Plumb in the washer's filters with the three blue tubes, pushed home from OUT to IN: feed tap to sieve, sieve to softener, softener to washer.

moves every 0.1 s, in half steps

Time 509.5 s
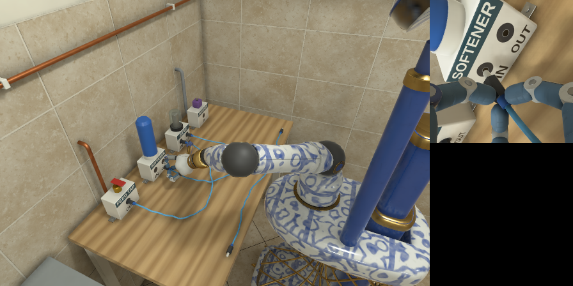C539 R445709468426558534552582475012t500485632i512506632m488505632e514622386

R481512500
R489504499
hold
hold
R500500500
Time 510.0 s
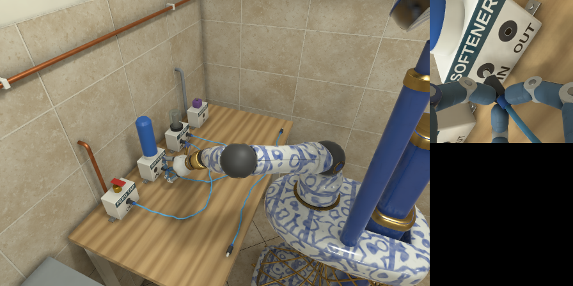C539 R443710468426558534552582476012t500485632i513506632m488505632e513624387

R498502501500498500500i493498495
R490508501499494496500
R482512504498492494500
R487508504499494496500
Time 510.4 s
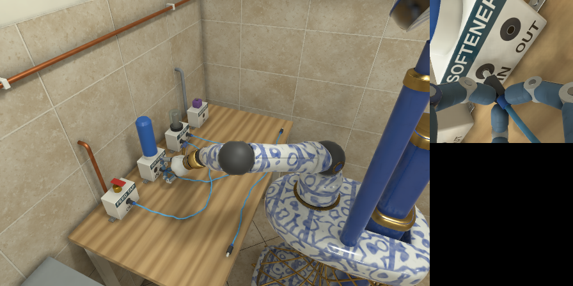C539 R441712468426560531555580477012t500485632i512506631m488505632e512624390

hold
hold
R496502499
R491506499
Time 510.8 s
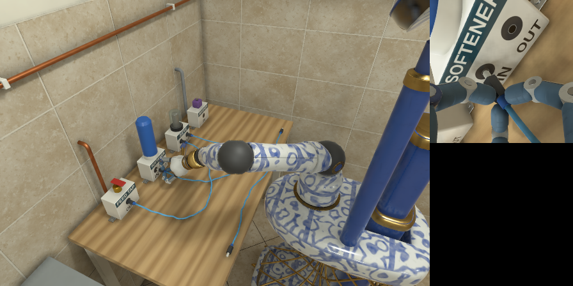C539 R440713468426560530556580478012t500485632i512506631m488505632e511624391

R491508499
R491508499
R492502501
R492498502
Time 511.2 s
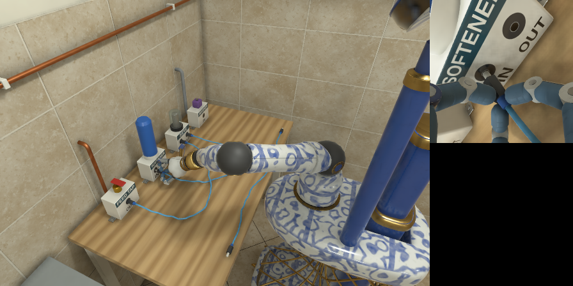C539 R438714468426560530556580478012t500485632i512506631m488506632e511626391

R493498504
R494498506
hold
Ri494497496
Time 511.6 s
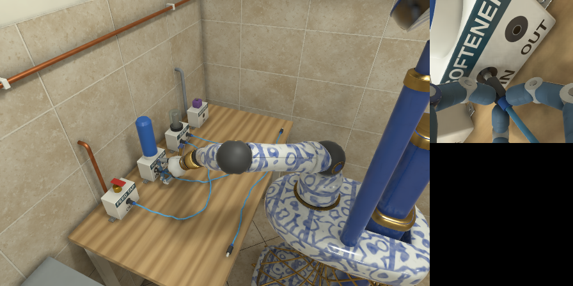C539 R438714469426560530556580478012t500485632i512507631m488506631e510626392

hold
hold
R491498505t500504498i489494492m511495492
R484498508t500509495i484491486m516492486
R480498509t500511494i482489484m519490484
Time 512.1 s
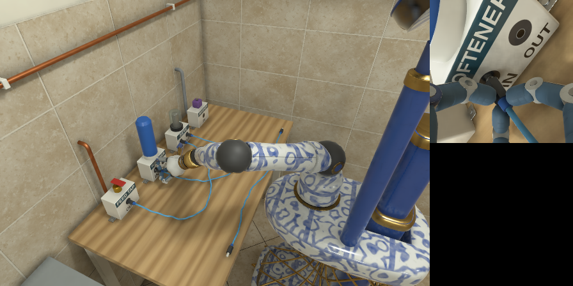C539 R436713469426560530556580478012t500486631i512507631m488507631e510625393

R478500509i482489483
R474500511t500510494i482489484m518490485
R470502510t500511493i483489487m517489487
R470502510
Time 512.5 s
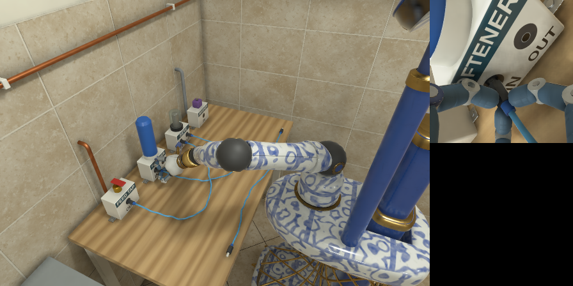C539 R435713470426560530556580478012t500489628i512510630m488510630e510625394

hold
R483504506
R495504504
R506502498
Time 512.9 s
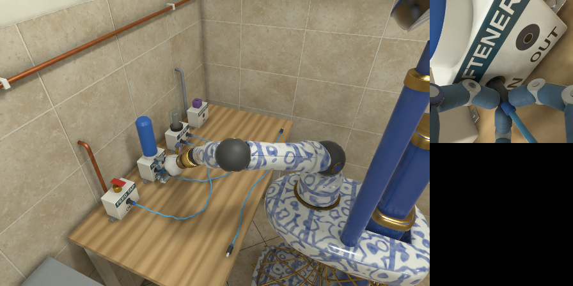C539 R434713470426560530555580478012t500489629i512509631m488509632e510626394

R510502497e503504489
R508502498
Rt500510493i483490485m517490484
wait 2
Rt500505497i490495493m510495493
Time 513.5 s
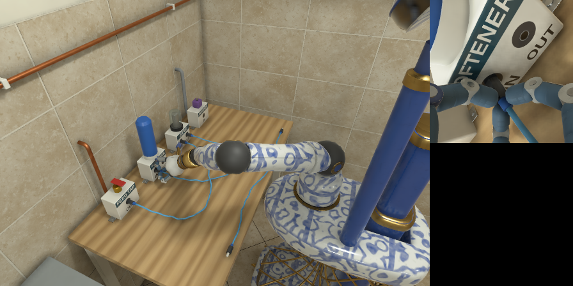C539 R435713470426560530555580478011t500488630i512507632m488507633e510626393

Rt500500501i499500500m501500500
R504500499t500499500i501500500m499500500
Rt500498500i502501500m498501500
Rt500497500i503502500m498502500
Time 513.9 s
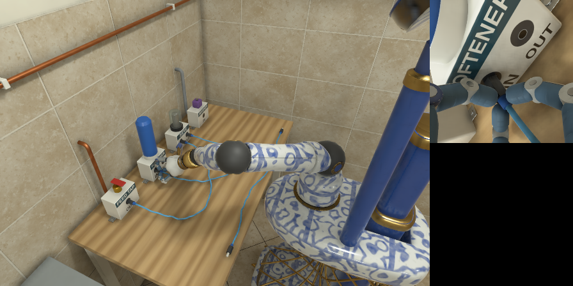C539 R436713469426560530555580478012t500487630i513507633m487507633e510626393

Rt500496500i503502500m497502500
Rt500491501i508505500m492505500
Rt500492502
Rt500493502
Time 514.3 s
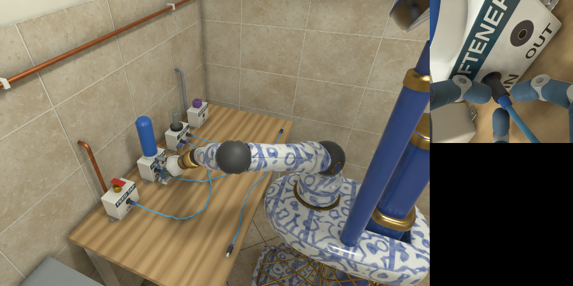C539 R436713469426560530556580477027t500479631i519511633m481511633e510626393

hold
Rt500498501
hold
R508496498
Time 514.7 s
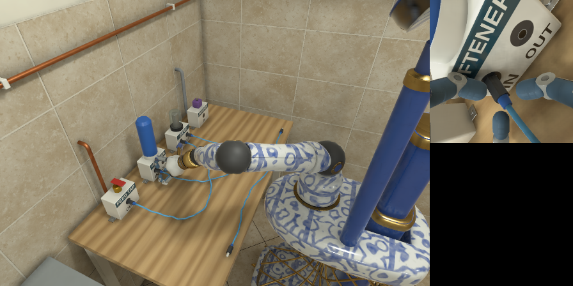C539 R436713469426560530556580478033t500475632i521512633m478512633e510626393

R519490494
R530478488500496500500
R539464483500492500500
R547452476500484500500
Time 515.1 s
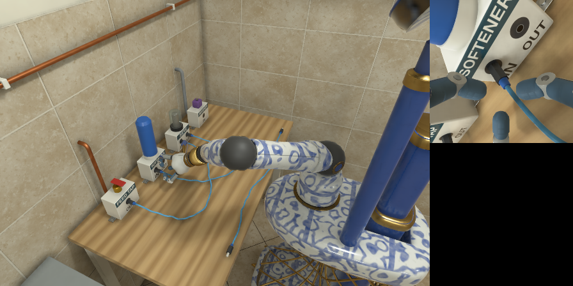C539 R443707466424560527556580480034t500475633i521512633m478512633e513621390

R556444467500474500500
R561452455500466500500e529446499
R560468447500462500500e523462499
R557484441499462498500e517472501
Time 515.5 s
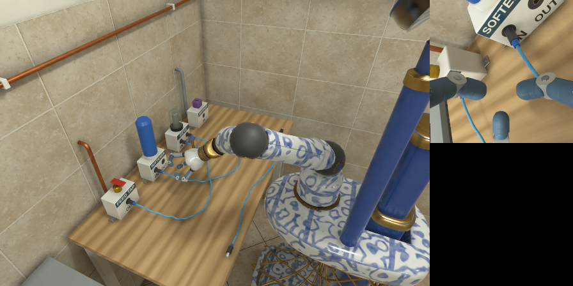C539 R456698455420560507560580495034t500475633i521512633m478512633e519609389

R554492440499462498500e512480504
R552496441500460500500e505486509
R550500441500460500500e501492510
R547500445498460501500e497496511
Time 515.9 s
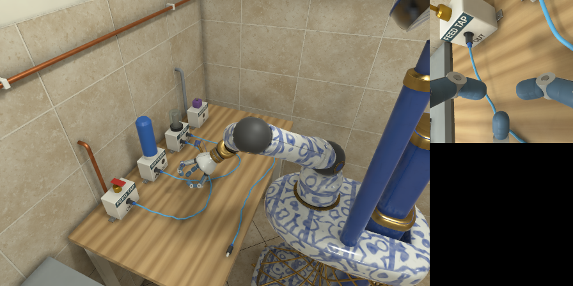C539 R468697441421560485559580513034t500475633i521512633m478512633e521606390

R545500445497460499500e497498511
R544500448499460498500e496498508
R544500448499462498500e497500505
R543502446501462497500
